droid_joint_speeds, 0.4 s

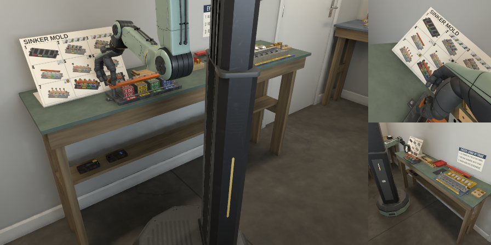R joints 60 -10 113 9 -66 -15, 334 -348 954, 2 -2 -100, 68 -73 3, 49, tips 17 18 149, 31 87 150, 8 86 150, -13 49 80. Torso joints 832. Base. Camera 126 900 1420, -9 -87 -49, -99 11 -1

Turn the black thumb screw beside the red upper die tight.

[0.04, 0.19, -0.19, 0.08, -0.02, -0.12, 0.64, 0.003, 0.013, -0.001, 0.000, 0.000, 0.000, 0.000, 0.000, 0.000, 0.000, 0.000, 0.000, 0.000, 0.000, 0.000, 0.002]
